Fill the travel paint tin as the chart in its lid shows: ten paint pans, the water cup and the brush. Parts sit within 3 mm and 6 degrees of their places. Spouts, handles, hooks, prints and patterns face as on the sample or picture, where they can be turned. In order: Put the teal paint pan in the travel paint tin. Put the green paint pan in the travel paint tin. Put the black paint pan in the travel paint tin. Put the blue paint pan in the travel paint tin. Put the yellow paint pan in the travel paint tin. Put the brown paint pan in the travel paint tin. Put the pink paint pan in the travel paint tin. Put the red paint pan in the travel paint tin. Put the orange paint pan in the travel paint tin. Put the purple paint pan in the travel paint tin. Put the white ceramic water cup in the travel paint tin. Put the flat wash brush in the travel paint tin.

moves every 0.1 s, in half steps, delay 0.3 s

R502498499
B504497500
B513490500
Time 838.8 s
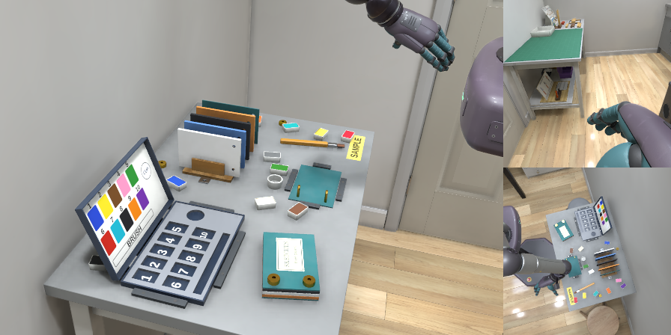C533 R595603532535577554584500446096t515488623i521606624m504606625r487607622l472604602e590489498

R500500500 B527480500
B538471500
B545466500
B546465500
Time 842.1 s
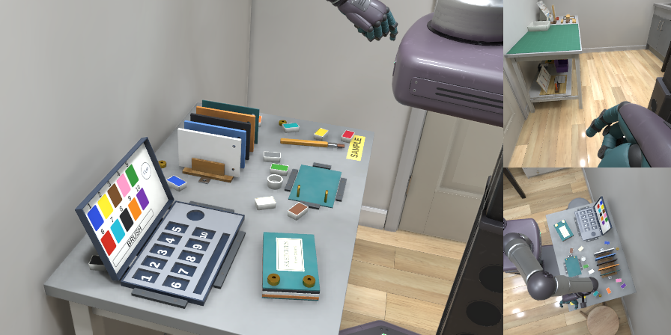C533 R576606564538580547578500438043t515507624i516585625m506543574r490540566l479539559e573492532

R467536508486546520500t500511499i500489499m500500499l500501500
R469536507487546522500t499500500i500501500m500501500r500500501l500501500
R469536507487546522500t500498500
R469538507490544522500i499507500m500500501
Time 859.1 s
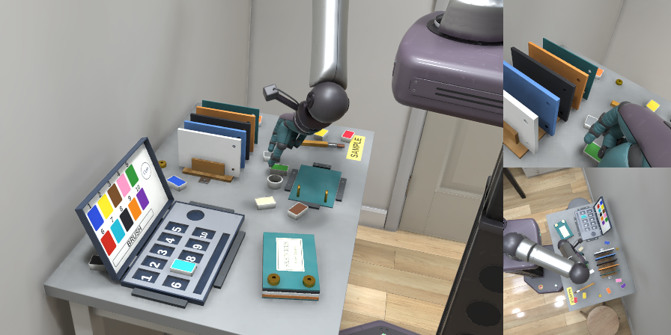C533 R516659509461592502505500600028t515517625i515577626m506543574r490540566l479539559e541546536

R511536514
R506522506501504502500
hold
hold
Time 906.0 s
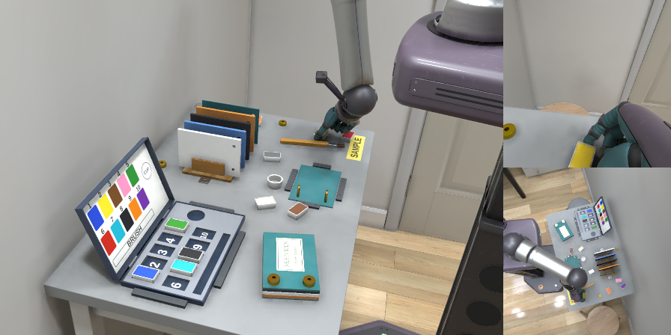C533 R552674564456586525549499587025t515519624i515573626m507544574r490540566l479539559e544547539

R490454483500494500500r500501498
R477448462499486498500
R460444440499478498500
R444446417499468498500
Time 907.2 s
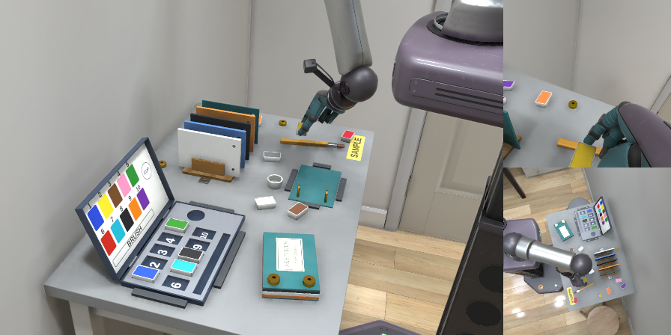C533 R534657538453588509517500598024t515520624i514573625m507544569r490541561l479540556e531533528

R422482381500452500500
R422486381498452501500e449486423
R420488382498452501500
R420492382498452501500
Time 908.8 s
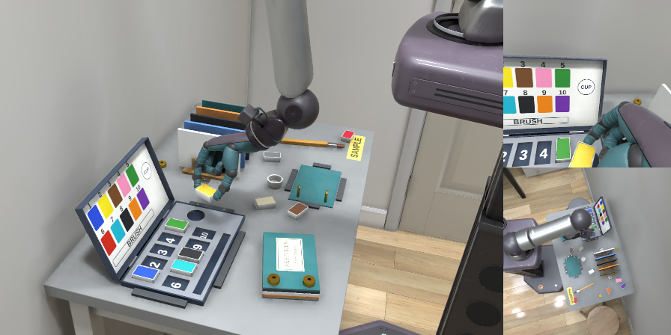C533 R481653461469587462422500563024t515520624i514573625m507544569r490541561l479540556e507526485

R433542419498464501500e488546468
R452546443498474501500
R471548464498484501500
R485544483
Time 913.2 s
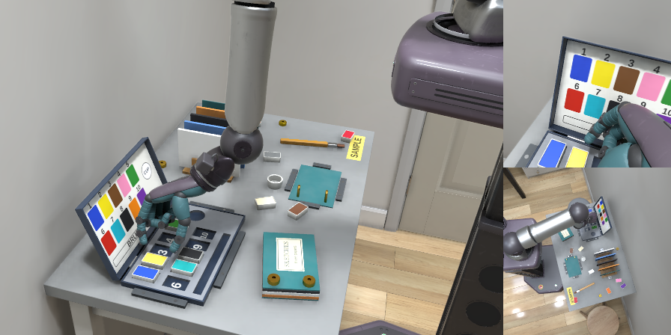C533 R463664438485589456405498530028t515517624i515577626m507544572r490541563l479540557e503535472

R606478560543518482500m500500501
R604484561543518482500
R604488561543518479500
R604492561542518477500
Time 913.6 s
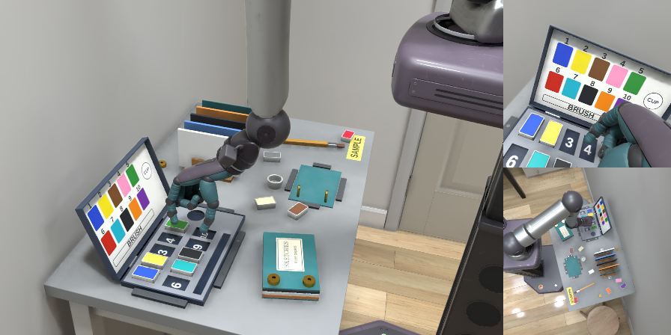C533 R477659446489596476407499537028t515517624i515577626m507544573r490540566l478540559e505523460

R606496560542520477500
R606502560541520475500
R606508560541518475500
R604512561540518474500
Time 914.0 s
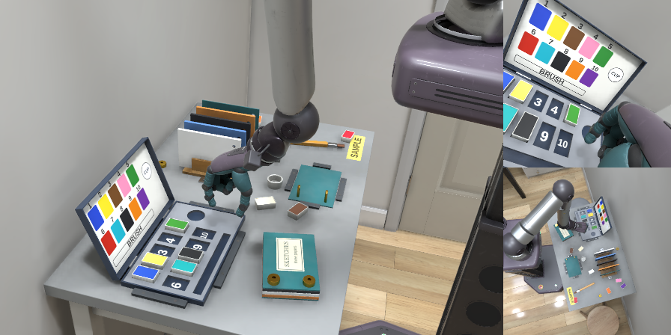C533 R494657456498600499411499546028t515517624i515577626m507544574r490540566l478539559e508519446

R601518561537518473500
R598524558536518474500
R586530551531516477500e505562457
R570536540525512480500
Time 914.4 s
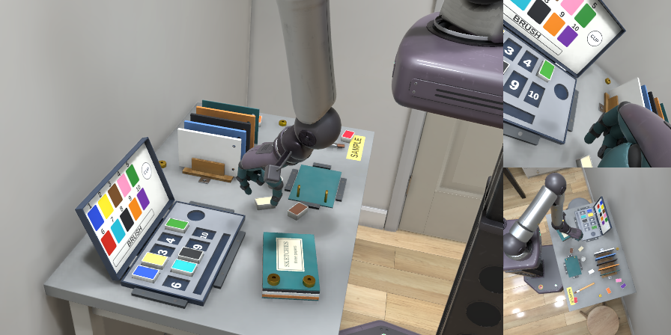C533 R510657467512597520417499555028t515517624i515577626m507544574r490540566l478539559e511522433

R550540529517508485500
R529542518511504491500
R515536510
hold
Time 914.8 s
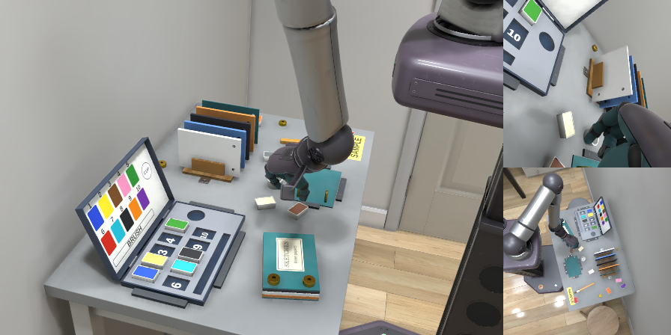C533 R525662476527590535422499562028t515517624i515577626m507544574r490540566l478539559e512531426

hold
hold
hold
hold
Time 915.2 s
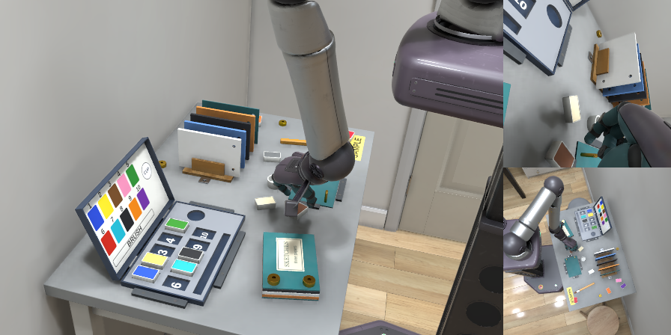C533 R529667478532587539423499564028t515517624i515577626m507544574r490540566l478539559e512539425

hold
R503506501499502498500t501504500i501495500l501500500
R502514499t501515497i502484497m500500498r500500498l501500499
R503524498t501506499i501494499m499500500r499500500l501500500
R503530498t501517496i502484496m500500498r500500498l500500498
R504528500t500495502i499506502m500500501r500500501l500500501
R503524501m500500501
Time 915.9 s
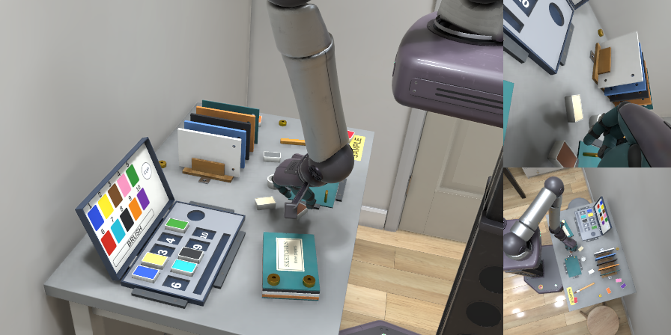C533 R529669478532586539423500564021t515522624i516571625m507544574r490540566l479539559e512540426

Rt499490502i498511502
R504510502i499506500
Ri500502500
Ri500499500
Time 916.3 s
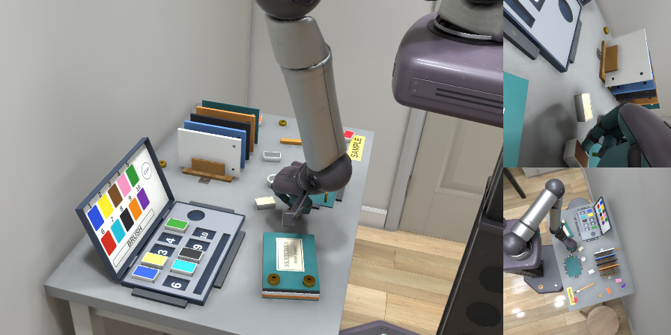C533 R529673478532586539423500564015t516526624i516568625m506544574r490540565l479539559e511544426

Ri500499500
Ri500499500
hold
Rt500504500i500495500
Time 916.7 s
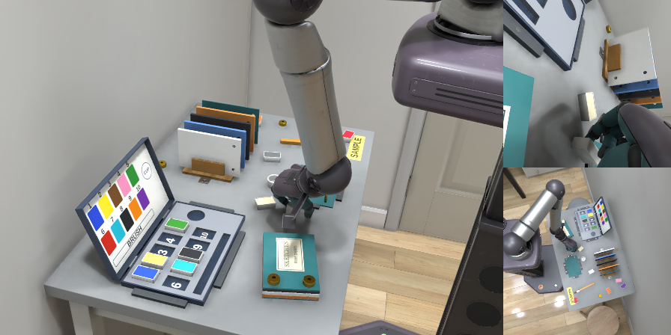C533 R529674478533586538423500564022t515522624i515573626m506544574r490540566l479539560e511545426

hold
Rt500504500i500494500
Rt500503500i500494500
Rt500503500i500494500
Rt500503500i500494500
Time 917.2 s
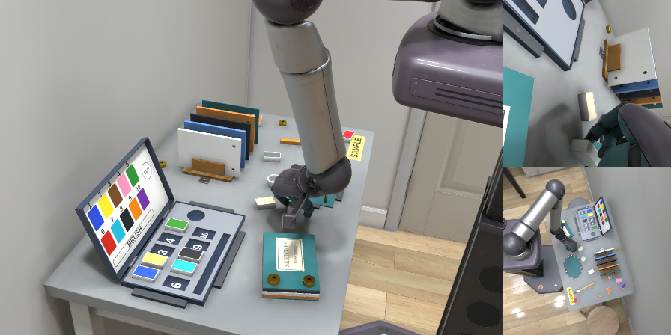C533 R529674478533586538423500564018t515524624i515570626m506544574r490540566l479539560e511545426

Rt500504500i501494500
Rt500504500i501494500
Rt500504500i501494500
Rt499504500i500494500
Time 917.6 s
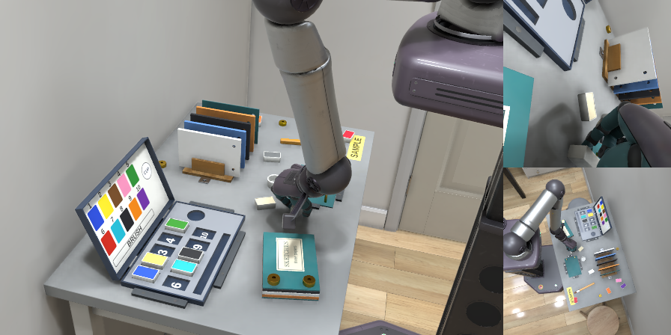C533 R529674478533586538423500564011t515528624i515563626m506544574r490540566l479539560e511545426

Rt500502499i500496498
Rt500504499i500495498m500500497r500500498l500500498
R503496501i501496498r500500497
R503488501t501507499i501494499m500500497l500500497
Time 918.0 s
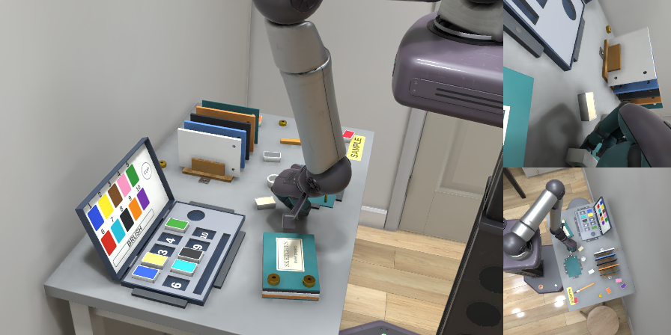C533 R529674478533586538423500564006t515530625i516558627m506544574r490540566l479539560e511545426

R503480501m500500497r500500497
R503476501
R501478502t500505499i501493498m500500498r500501498l500501498
hold
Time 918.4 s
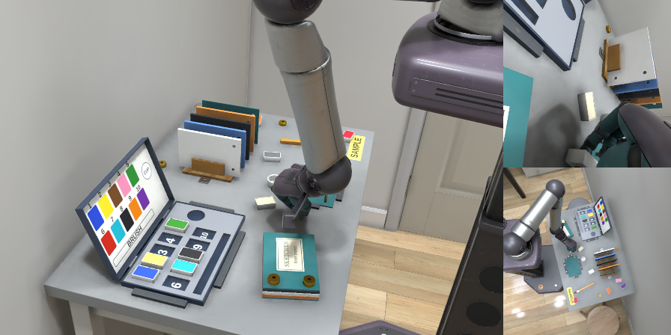C533 R529674478533586538423500564005t515531624i516557626m506544572r490540563l479539557e511545426

R501492502
hold
hold
hold
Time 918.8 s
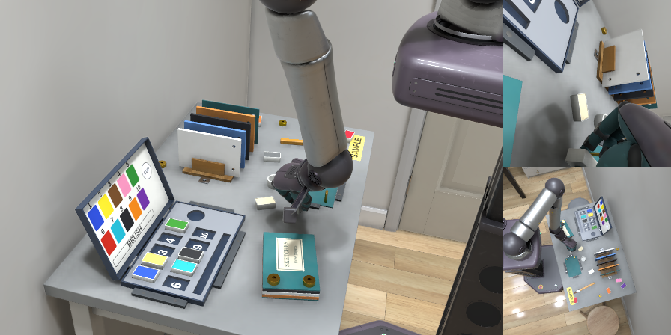C533 R529670478533586538423500564005t515531625i516557626m506544569r490541561l478540555e511542426

R498488501500498500500
R494476501500494500500
R483468503498486501500
R473468505497478499500
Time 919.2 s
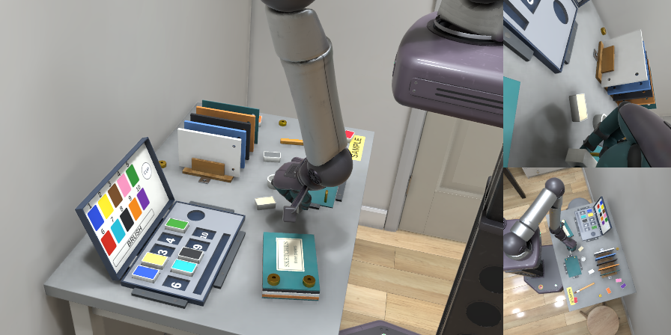C533 R529670478533586538423500564005t515531625i516557626m506544569r490541561l478540555e511541426

R458472508493468500500
R449476512490460499500
R445480514487456498500
R445484514485454498500
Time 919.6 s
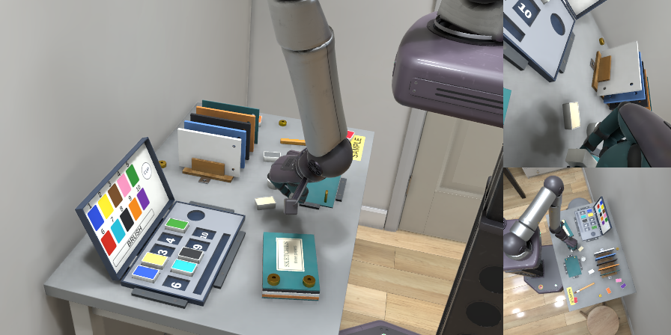C533 R526666478530587540419501558005t515531625i516557626m506544569r490541561l478540555e512537426

R450488514481456495500
R454488513480456493500
R459490513479458492500
R461492512480458491500
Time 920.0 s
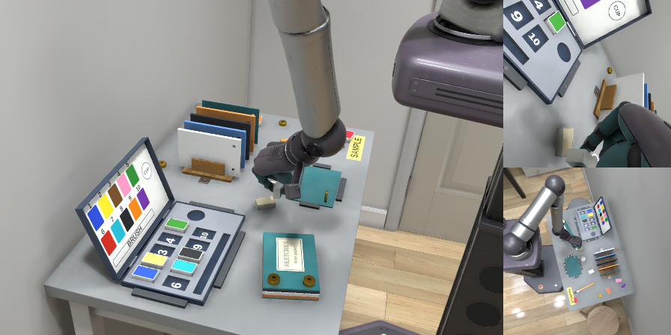C533 R516663480521589540407506537005t515531625i516557626m506544569r490541561l478540555e511533429

R465494512482458490500
R468494512483456491500
R472496512486456492500
R474496511489454493500
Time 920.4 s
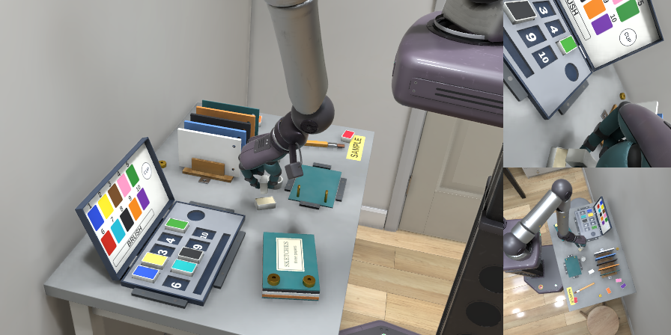C533 R509662482517592535402513513005t515531625i516557626m506544569r490541561l478540555e507527441

R476498510492452495500
R480498510496452498500
R483500510499450503500
R487500510502450508500
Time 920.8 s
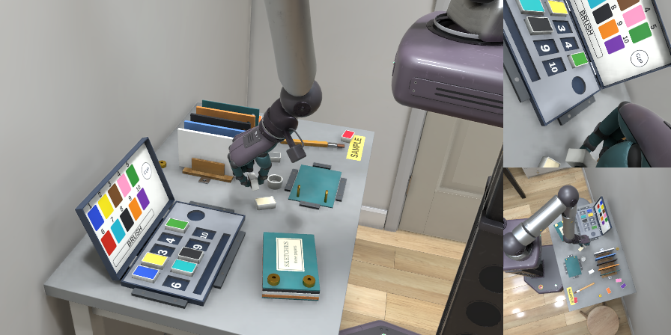C533 R504661484513594532402518488005t515531625i516557626m506544569r490541561l478540555e506523454

R489502509504452514500
R492504507503452517500
R493504509504454519500
R493506509503454521500
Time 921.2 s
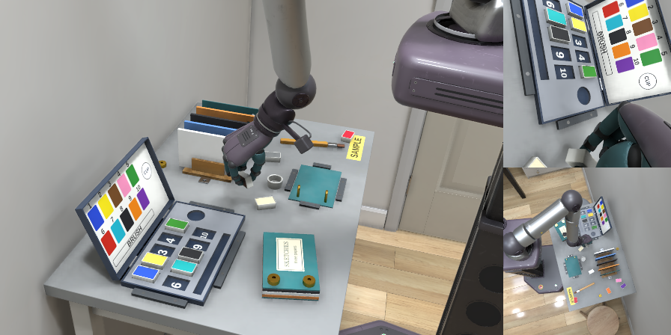C533 R500661485503594534409517462005t515531625i516557626m506544569r490541561l478540555e505523461

R494506510504456523500e493552511
R494508510503456524500
R494510510501456525500
R494512510500454523500
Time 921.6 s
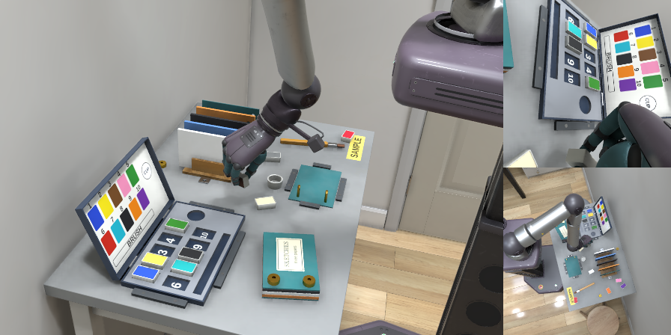C533 R498662487485592535421509440005t515531625i516557626m506544569r490541561l478540555e504528464

R493514511499454522500
R493516511497454518500
R493522511497460514500
R494526510498466508500
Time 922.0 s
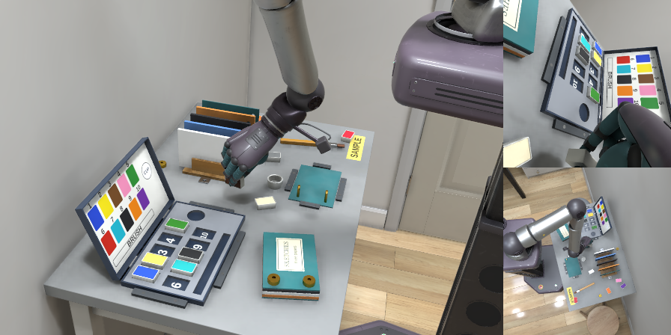C533 R496664488464589529437501422005t515531625i516557626m506544569r490541561l478540555e503537467

R495536508499474505500
R498540504499482503500
R499540503
R501532502
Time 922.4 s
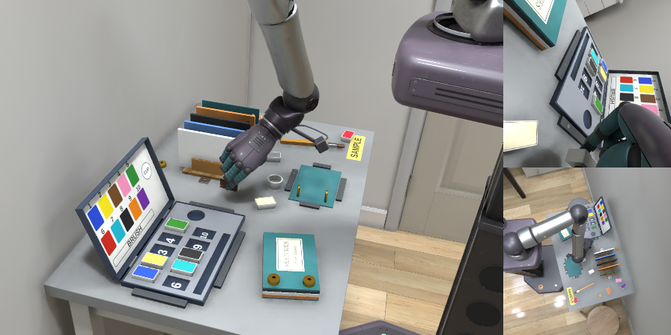C533 R494667489453586519456496410005t515531625i516557626m506544569r490541561l478540555e503545471

hold
hold
hold
hold
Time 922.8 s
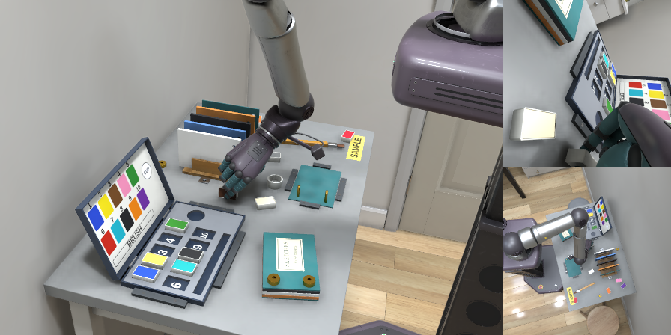C533 R493674489451586516461495408005t515531625i516557626m506544569r490541561l478540555e503552472

Rt500503499i500497499
Rt501500500i500499500
Rt500498500i500502500
Rt500496500i500504500
Rt500490500i499514499m500500501r500500501l500500501
Rt500480500i499524499m500500502r500500502l500499502
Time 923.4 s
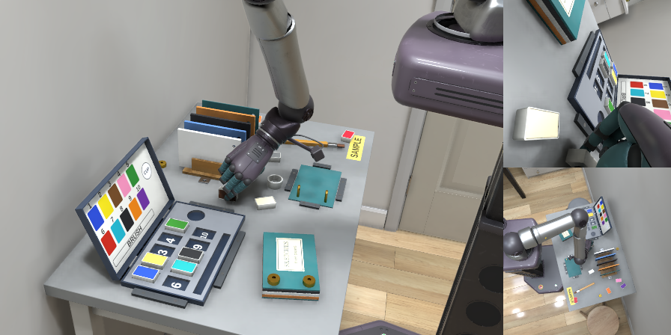C533 R493674489451586516461495408005t515530625i516557626m506544569r490541561l478540555e503553473

Rt500486500i499519499r500499503l501499503
Rt500493499m500500502r500499503
Ri500502500m500500503
Rm500500503r500500502l500500502
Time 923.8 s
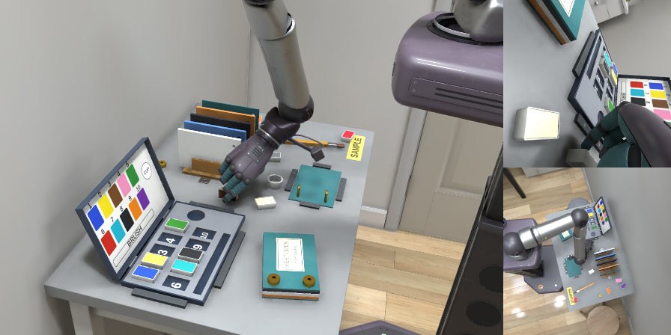C533 R493674489451586516461495408022t515520625i515570626m506544570r490541562l478540556e503553473

hold
hold
hold
R503494501
R503488501
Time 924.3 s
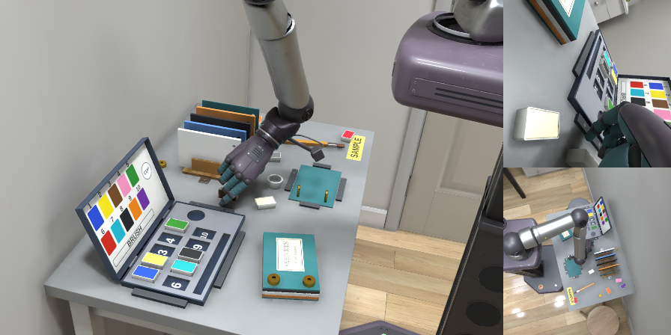C533 R493674489451586516461495408034t515513624i515581626m506544574r491540566l479539559e503553473

R502478499
R502468499500502500500
R502462499501508502500
R502464499502516503500
R501472497504526507500e497472488
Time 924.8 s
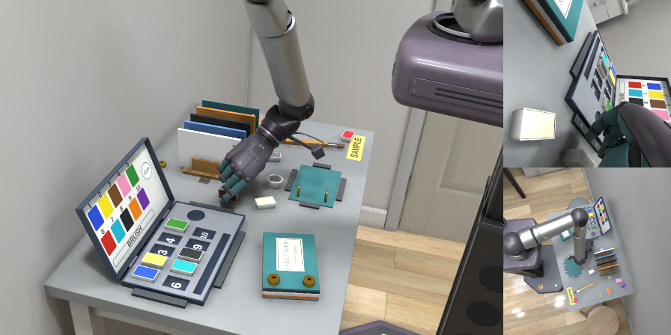C533 R493672489451586516461495408034t515513624i515581626m506544574r491540566l479539559e503552472

R501480497505534509500
R500488496509542511500
R500492496509548511500
R499496494511550510500
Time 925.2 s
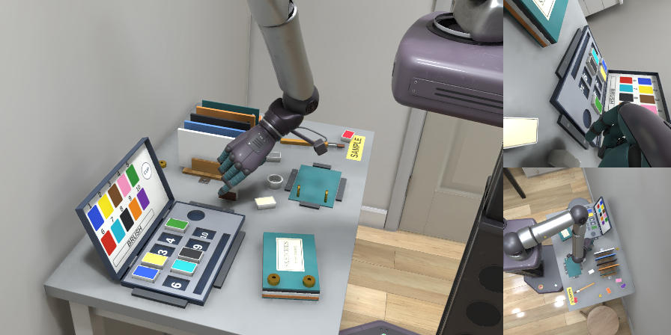C533 R493667489451585522453496412034t515513624i515581626m506544574r491540566l479539559e503546471

R499498494511550510500
R499500494512550509500
R500500496514550508500
R500500496514552508500
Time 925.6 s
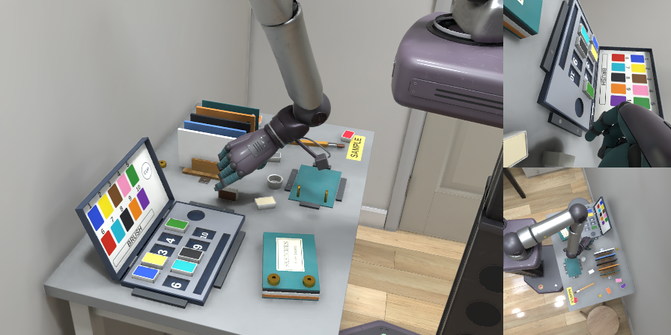C533 R492666489454580538432496426034t515513624i515581626m506544574r491540566l479539559e503544470

R498500497515552505500
R497502495515552505500
R498502497515550505500
R498502497514550503500
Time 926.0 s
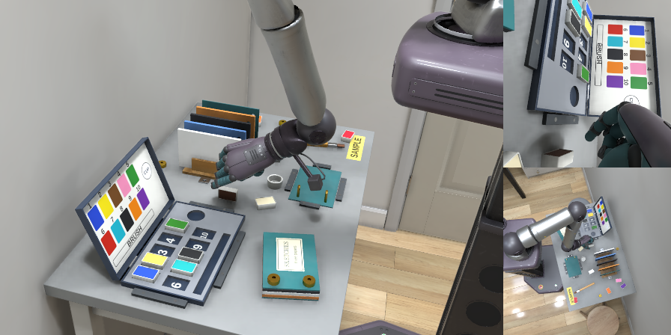C533 R492666489464575555415497448034t515513624i515581626m506544574r491540566l479539559e503544467

R498502497515550502500
R495504496514552501500
R495506496516552500500
R495506496515552498500
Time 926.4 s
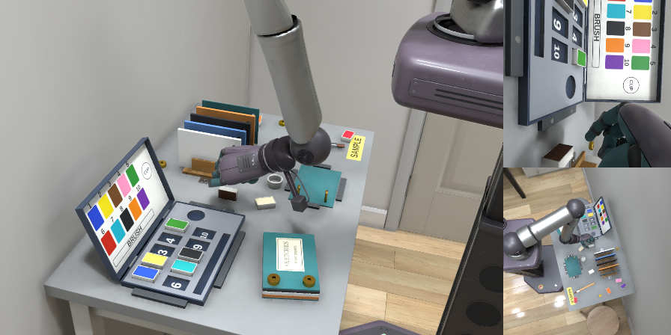C533 R492666488479570569404498473034t515513624i515581626m506544574r491540566l479539559e503545463

R496508498515550498500
R495510499514548496500
R497510499512542497500
R497508499510532497500
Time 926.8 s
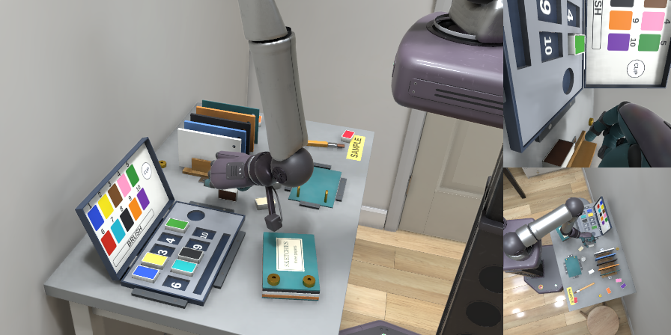C533 R491667488500563577400499501034t515513624i515581626m506544574r491540566l479539559e503546460

R500506500506522499500
hold
hold
hold
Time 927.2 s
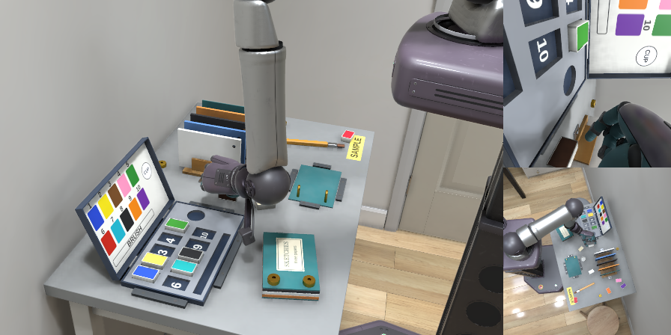C533 R491668488519558579403500523034t515513624i515581626m506544574r491540566l479539559e503549459

hold
R501506502500502500500
R501514502500504500500
R501522502500506500500
R503528501
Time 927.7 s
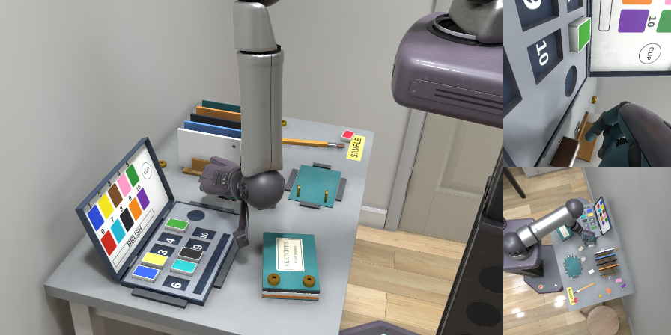C533 R491669488522557579404500527034t515513624i515581626m506544574r491540566l479539559e503550459

R501526502
R503522501
R501514502
hold
